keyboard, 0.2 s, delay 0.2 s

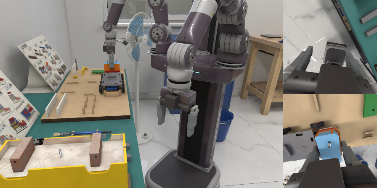R -178 355 1282, 0 100 0, -12 0 99, 62. L 110 359 582, 0 100 0, -79 0 62, 94. Base. Camera 483, 0 40 92, 100 -1 0

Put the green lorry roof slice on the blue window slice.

R> r5
